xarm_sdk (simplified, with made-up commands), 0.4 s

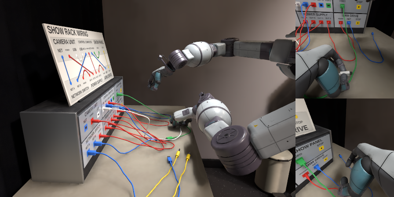R 782 -445 1002, 44 17 -88, 36 -93 0, 21, tips 24 29 133, 25 87 135, 9 54 92. L 609 -372 800, 10 -53 -84, -98 -19 0, 0, tips 24 -44 133, 28 -67 136, 9 -54 86. Base. Camera 691 763 1275, 9 -96 -26, -100 -9 -1
right.set_servo_cartesian([782.4, -445.3, 1001.9, -179.8, -28.3, 21.0])
right.set_gripper_position(152)
right.move_thumb(24.0, 28.8, 133.2)
right.move_index(25.0, 87.1, 135.4)
right.move_middle(8.9, 54.0, 92.3)
left.set_servo_cartesian([609.3, -372.5, 799.7, -180.0, -33.0, -79.1])
left.set_gripper_position(0)
left.move_thumb(24.4, -44.0, 132.9)
left.move_index(28.0, -67.5, 135.9)
left.move_middle(8.6, -53.9, 86.3)
base.move(0.0, 0.0, 0.0)

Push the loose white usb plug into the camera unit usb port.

right.set_servo_cartesian([782.6, -445.4, 1001.6, -179.8, -28.3, 21.0])
right.set_gripper_position(153)
right.move_thumb(24.4, 28.5, 133.1)
right.move_index(25.1, 86.6, 135.5)
right.move_middle(8.9, 54.4, 91.9)
left.set_servo_cartesian([609.7, -372.2, 798.7, -179.9, -33.0, -79.1])
left.set_gripper_position(1)
left.move_thumb(28.4, -71.0, 117.4)
left.move_index(33.3, -42.1, 117.6)
left.move_middle(8.6, -53.9, 79.9)
